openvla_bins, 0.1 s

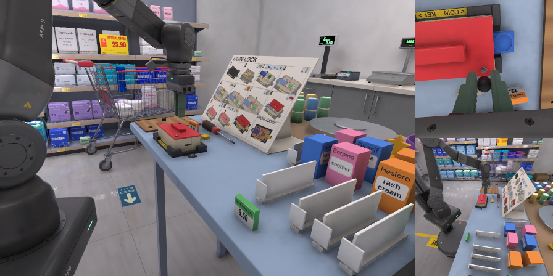R -88 -81 766, -3 94 33, -48 -30 82, 16. Base. Camera 266, 3 -94 -33

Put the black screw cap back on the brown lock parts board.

124 126 133 128 123 127 0 128 128 128
